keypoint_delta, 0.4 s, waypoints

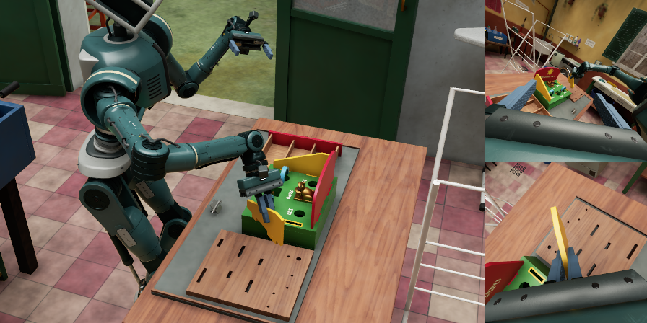R 67 1063 1274, 25 84 -49, -88 -1 -47, 7. L 34 874 1902, 27 7 -96, -93 -23 -28, 110. Base. Camera 2034, 0 57 82, 100 0 0

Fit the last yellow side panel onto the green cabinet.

R503496538536500549563501541 L500500500 B500500500
